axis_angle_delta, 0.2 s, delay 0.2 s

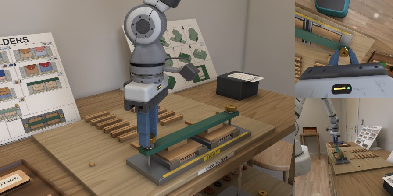R 441 216 919, 0 0 -100, -25 97 0, 31. Base. Camera 101 644 1191, 59 -74 -33, -79 -62 -2

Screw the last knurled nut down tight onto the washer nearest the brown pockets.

position: 0.0 0.0 -0.2; gripper: 2.2
